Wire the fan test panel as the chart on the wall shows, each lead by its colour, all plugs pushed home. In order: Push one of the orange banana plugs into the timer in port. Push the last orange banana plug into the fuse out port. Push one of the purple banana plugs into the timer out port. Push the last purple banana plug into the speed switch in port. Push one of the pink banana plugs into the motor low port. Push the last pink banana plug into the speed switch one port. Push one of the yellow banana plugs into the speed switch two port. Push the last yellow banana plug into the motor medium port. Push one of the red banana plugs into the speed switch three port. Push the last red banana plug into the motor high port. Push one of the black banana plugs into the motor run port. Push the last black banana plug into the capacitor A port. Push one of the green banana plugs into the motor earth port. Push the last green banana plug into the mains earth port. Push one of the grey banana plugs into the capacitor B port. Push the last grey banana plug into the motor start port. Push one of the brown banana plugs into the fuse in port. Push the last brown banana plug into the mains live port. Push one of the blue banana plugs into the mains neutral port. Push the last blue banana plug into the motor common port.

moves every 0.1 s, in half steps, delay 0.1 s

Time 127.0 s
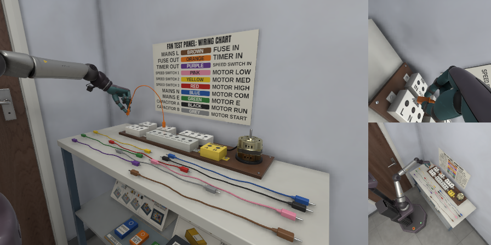C515 R430543480545587479555492583001t514535625i517557626m506545563r490543556l478541551e360492383

R631510547471500459500
R607532539480500470500
R568548524489500483500
R531554511495498492500
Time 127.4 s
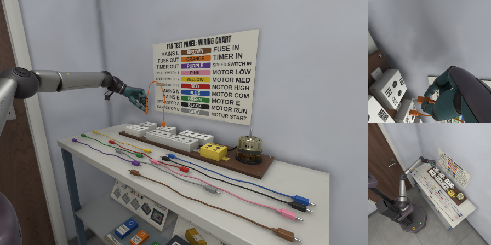C515 R451545487562570466554493584001t514535625i517557626m506545563r490543556l478541551e370507397

R510546501
R504534498
R502518498
R500506496502500500500
